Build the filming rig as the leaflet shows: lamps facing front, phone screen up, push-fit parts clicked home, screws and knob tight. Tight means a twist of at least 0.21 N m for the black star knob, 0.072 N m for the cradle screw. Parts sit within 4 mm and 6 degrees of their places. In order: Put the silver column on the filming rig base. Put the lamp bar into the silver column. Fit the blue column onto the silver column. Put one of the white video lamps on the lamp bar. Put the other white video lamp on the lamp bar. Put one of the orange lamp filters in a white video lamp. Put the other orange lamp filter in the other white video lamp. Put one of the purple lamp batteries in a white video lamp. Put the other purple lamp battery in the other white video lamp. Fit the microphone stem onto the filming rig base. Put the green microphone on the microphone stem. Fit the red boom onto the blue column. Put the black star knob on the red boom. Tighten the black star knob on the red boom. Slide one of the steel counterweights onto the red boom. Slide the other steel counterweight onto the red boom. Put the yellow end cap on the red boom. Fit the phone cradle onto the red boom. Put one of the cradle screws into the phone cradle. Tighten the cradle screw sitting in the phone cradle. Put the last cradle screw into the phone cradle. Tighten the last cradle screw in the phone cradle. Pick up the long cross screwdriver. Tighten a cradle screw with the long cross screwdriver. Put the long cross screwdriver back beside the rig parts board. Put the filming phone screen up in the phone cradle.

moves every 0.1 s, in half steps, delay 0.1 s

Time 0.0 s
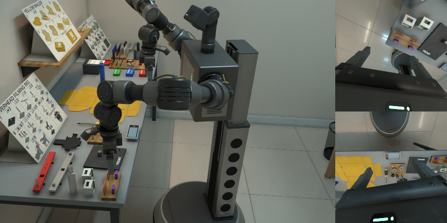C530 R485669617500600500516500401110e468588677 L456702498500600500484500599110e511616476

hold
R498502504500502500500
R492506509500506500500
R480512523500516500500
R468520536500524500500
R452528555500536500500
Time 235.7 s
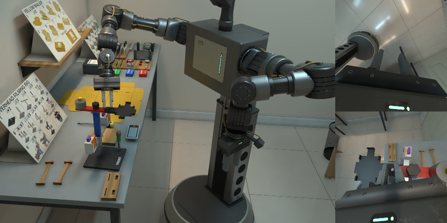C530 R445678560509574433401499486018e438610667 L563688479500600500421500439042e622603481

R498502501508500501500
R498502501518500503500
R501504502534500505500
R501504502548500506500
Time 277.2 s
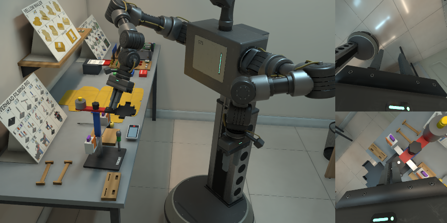C530 R449678560469586460420500560008e449596640 L563688479500600500421500439042e622603481

hold
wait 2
R500504500
R500506500
hold
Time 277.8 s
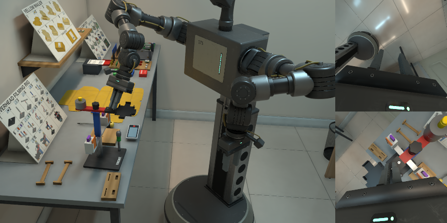C530 R449678560469586460420500560008e449596640 L563688479500600500421500439042e622603481

R500500500500500500510
hold
hold
hold
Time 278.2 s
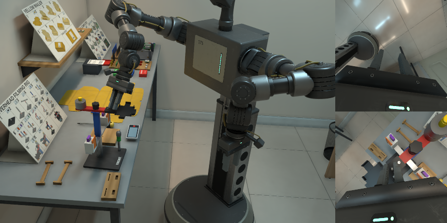C530 R449679560469586460420500560018e449596640 L563688479500600500421500439042e622603481

R500500500502500499500
R501500502506500495500
R501502502514500488500
R501504504527500479500
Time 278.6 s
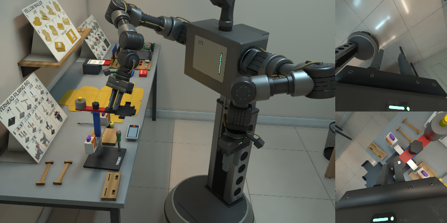C530 R449679560473589463420500560018e449596639 L563688479500600500421500439042e622603481

R502504506537500473500
R505502506543500468500e540490436
R507502505543500468500
R505498503536500474500
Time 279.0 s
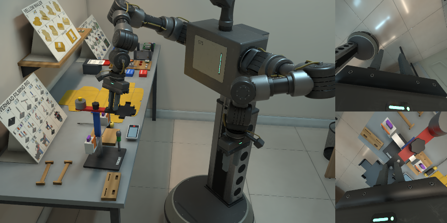C530 R450679561492599489420500560018e456595629 L563688479500600500421500439042e622603481

R504500505524492482500
R501500504513458491500
R500502503506418498500
R498500501501394502500
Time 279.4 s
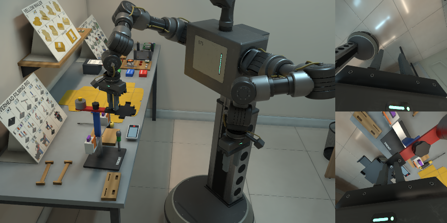C530 R450680562500600500408500538018e461595622 L563688479500600500421500439042e622603481

R500500500498386501500
R500500500500386500500
R501502502500386500500
R500502500500386500500
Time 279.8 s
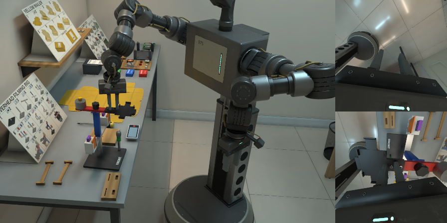C530 R450680561500600500407500463018e464590621 L563688479500600500421500439042e622603481

R500502500500388500500e506490500
R498500501500388500500e500498500
R498500501500386500500
R498502501500386500500
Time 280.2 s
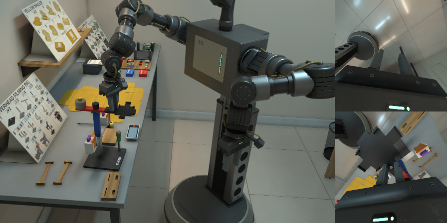C530 R450680561500600500458500409018e465588621 L563688479500600500421500439042e622603481

R500500500500394500482
R503500500500428500500
R501500502500468500500
hold
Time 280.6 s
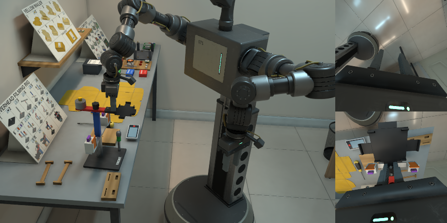C530 R451680562500600500507500400008e467585620 L563688479500600500421500439042e622603481

hold
hold
R500500500500508500500
R500500500500550500500
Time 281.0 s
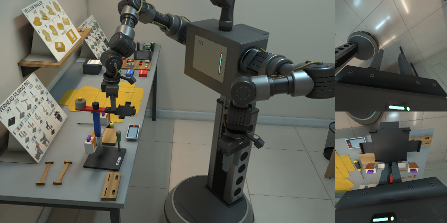C530 R451680562500600500506500400008e467585620 L563688479500600500421500439042e622603481

R499500498500596500500
R500500500500624500500
R500500500500632500500
R500500500500632500500
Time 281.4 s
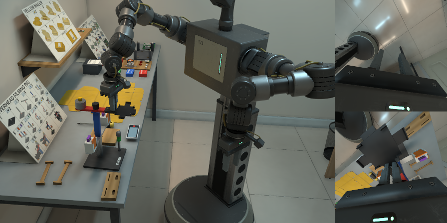C530 R451680562500600500438500422008e464590621 L563688479500600500421500439042e622603481

R500500500500632500500
R500500500500632500500
R500500500500632500500e487522503
R500500500500632500500e493512504
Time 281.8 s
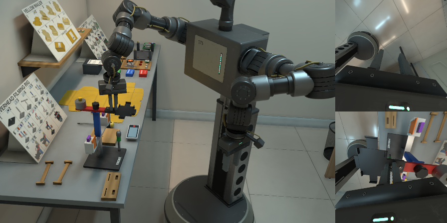C530 R450680561500600500400500498008e461595621 L563688479500600500421500439042e622603481

R501500502500632500500e497502503
R501500502500632500500e500498503
R501500502500632500500e498500501
R500500500500632500500e500502500
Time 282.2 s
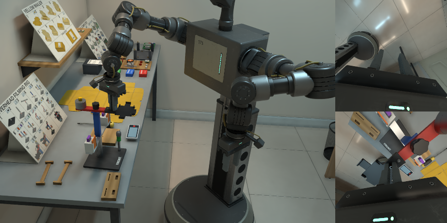C530 R450680562500600500436500576008e460596622 L563688479500600500421500439042e622603481

R500500500500632500500e500500500
R501500502500632500500e502498499
R503500500500632500500e500500500
R502500499500632500500e500500500
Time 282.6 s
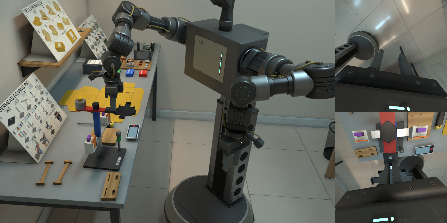C530 R450680562500600500518500598008e460596622 L563688479500600500421500439042e622603481

R502498499500632500500e502500499
R502498499500634500500e500502500
R502500499500632500500e498502501
R502500499500632500500e502498499
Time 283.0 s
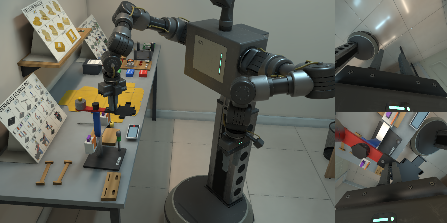C530 R450680562500600500588500548008e460596621 L563688479500600500421500439042e622603481

R502500499500632500500e500500500
R502500499500634500500e498502501
R500500500500634500500e498500501
R500500500500632500500
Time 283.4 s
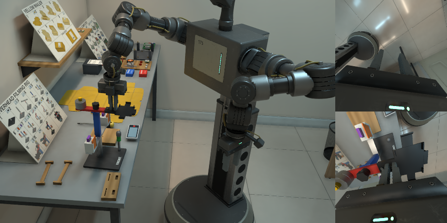C530 R451680562500600500593500462008e460596621 L563688479500600500421500439042e622603481

R499500498500624500500e494514502
R499500498500584500500
hold
R500500500500508500500
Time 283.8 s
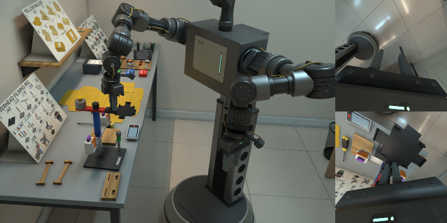C530 R451680562500600500556500417008e459598621 L563688479500600500421500439042e622603481

hold
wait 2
R499500498500500500510
R499500498500500500507
hold
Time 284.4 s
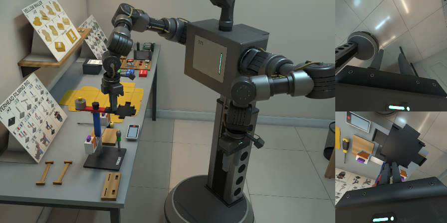C530 R451680562500600500556500417010e459598621 L563688479500600500421500439042e622603481

hold
R500500500500474500500
R501500502500428500500
R501500502500388500500
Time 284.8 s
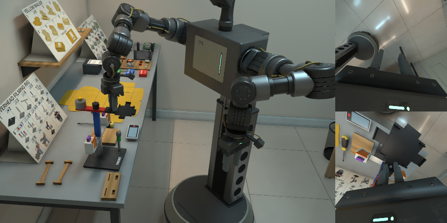C530 R450680561500600500571500429015e460597621 L563688479500600500421500439042e622603481

R501500502500372500500e514470501
R500500500500370500500
R500500500500372500500
R500500500500370500500
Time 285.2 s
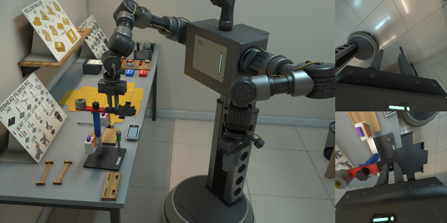C530 R451680561500600500600500507015e463592621 L563688479500600500421500439042e622603481

R500500503500370500500
R500500500500368500500e506492500
R500500500500370500500
R500500500499370498500e500498503
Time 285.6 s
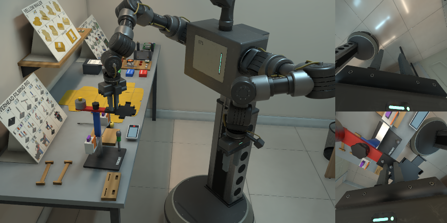C530 R451680561500600500559500581015e464589621 L563688479500600500421500439042e622603481

R498500501500370500500e500498503
R498500501500370500500e496504501
R500500500500370500500e500500500
R502500499500370500500e501498502
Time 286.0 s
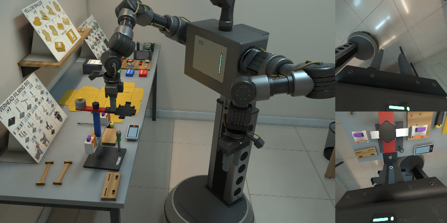C530 R450680562500600500476500597015e464589621 L563688479500600500421500439042e622603481

R502500499500370500500e501498502
R500500500500370500500e498500501
R500500500500370500500e497502503
R498500501500372500500e500500503
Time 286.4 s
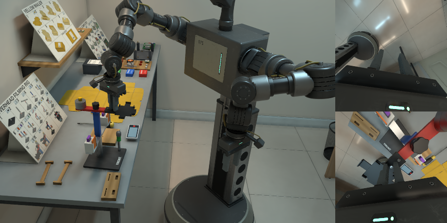C530 R450680561500600500411500545015e464589621 L563688479500600500421500439042e622603481

R500500500500370500500e501498502
R501500502500370500500e500500500
R501500502500368500500e498500501
R498500501500370500500e498502501
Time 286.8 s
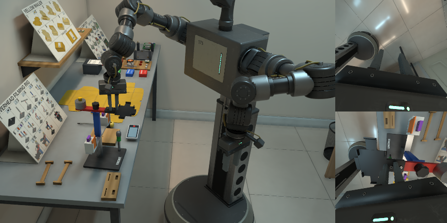C530 R451680561500600500408500461015e464589621 L563688479500600500421500439042e622603481

R498500501500370500500e502498499
R500500500500396500485
R500500500500442500500e502500499
hold
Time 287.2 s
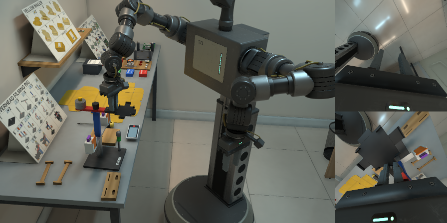C530 R451680561500600500453500411008e465588621 L563688479500600500421500439042e622603481

hold
R498500501500528500500
R498500501500574500500
R500500500500612500500
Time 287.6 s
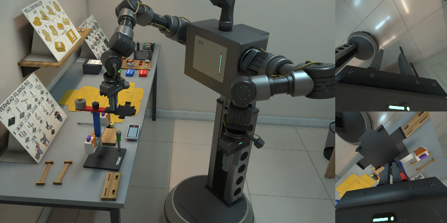C530 R451680562500600500438500422008e464590621 L563688479500600500421500439042e622603481

R500500500500626500500
R500500500500628500500
R500498500500630500500e487522501
R501498502500628500500e493512501
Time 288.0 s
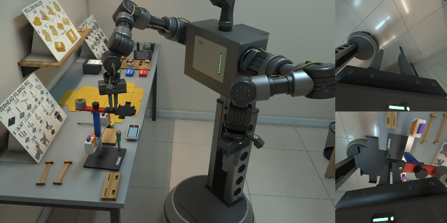C530 R450680561500600500400500496008e461595621 L563688479500600500421500439042e622603481

R501498502500630500500e498500501
R501498502500628500500e502498499
R501498502500630500500e500500500
R501498502500630500500e502498499
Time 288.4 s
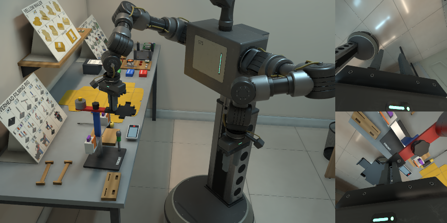C530 R450680561500600500431500573008e460596622 L563688479500600500421500439042e622603481

R501498502500632500500e502496499
R503498500500630500500e502498499
R503498500500630500500e500502500
R503498500500630500500e502500499
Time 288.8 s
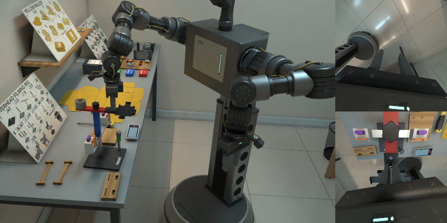C530 R450680562500600500512500599008e460596622 L563688479500600500421500439042e622603481

R502498499500630500500e501498502
R502498499500630500500e500500500
R502498499500630500500e501498502
R502498499500630500500e501498502
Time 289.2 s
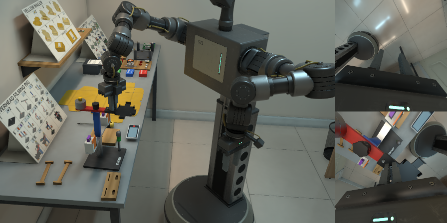C530 R450680562500600500583500555008e460596621 L563688479500600500421500439042e622603481

R502498499500630500500e498502501
R502498499500630500500e498500501
R502498499500632500500e500496503
R502498499500630500500
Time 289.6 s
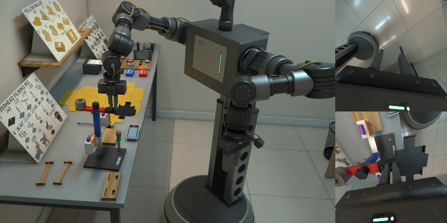C530 R450680562500600500596500471008e460595621 L563688479500600500421500439042e622603481

R500498497500628500500e494514500
R499496498500604500500
R499496498498560501500
hold
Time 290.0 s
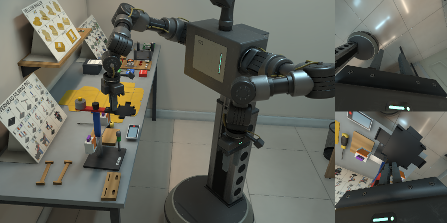C530 R451680562500600500557500418008e459598621 L563688479500600500421500439042e622603481

hold
hold
R499498498500500500510
R499498498500500500507
hold
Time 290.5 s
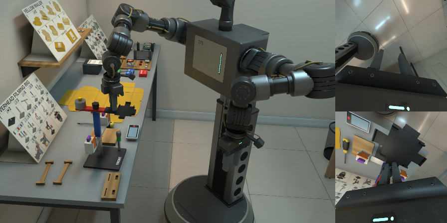C530 R451680561500600500555500417015e459598621 L563688479500600500421500439042e622603481

hold
R500500503500472500500
R500500503500426500500
R500498503500388500500e513474502
